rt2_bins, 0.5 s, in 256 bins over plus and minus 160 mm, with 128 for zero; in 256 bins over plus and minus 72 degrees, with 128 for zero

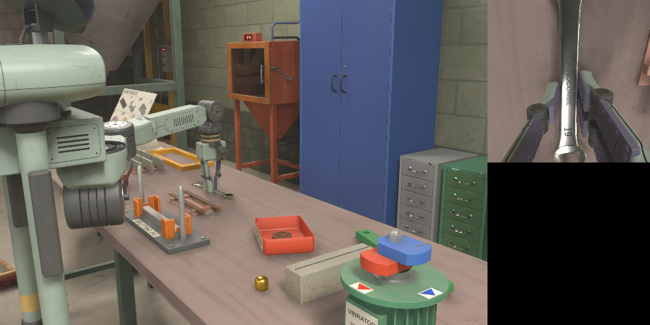R 728 431 20, 0 0 -100, -100 -1 0, 19. Base. Camera -36 -959 469, 52 82 -23, 84 -54 -2

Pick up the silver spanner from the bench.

0 128 128 193 128 128 126 254 128 128 128
